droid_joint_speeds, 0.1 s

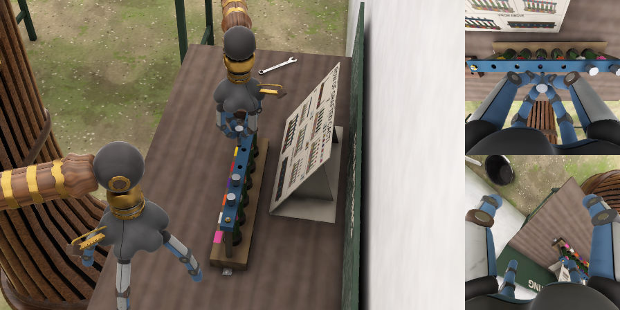R joints 86 94 -82 104 96 -97 -71, 558 -594 380, 0 0 -100, 0 100 0, 195, tips 0 -110 179, 109 0 179, 0 109 179, -109 0 179. L joints 18 91 -94 94 -89 86 31, 661 -51 263, -1 1 -100, 70 -71 -1, 18, tips 0 18 179, 19 0 179, 0 -20 178, -19 0 179. Torso joints 414. Base. Camera 858 -1196 1328, -13 69 -71, 99 17 -2

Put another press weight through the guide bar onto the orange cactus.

[0.00, 0.00, 0.00, 0.01, 0.00, 0.00, 0.01, 0.00, 0.000, 0.000, 0.000, 0.000, 0.000, 0.000, 0.000, 0.000, 0.000, 0.000, 0.000, 0.000, -0.37, -0.02, -0.01, -0.39, 0.01, 0.00, -0.02, 0.98, 0.000, 0.000, 0.000, 0.000, 0.000, 0.000, 0.000, 0.000, 0.000, 0.000, 0.000, 0.000, -0.001, 0.000, 0.000, 0.00]
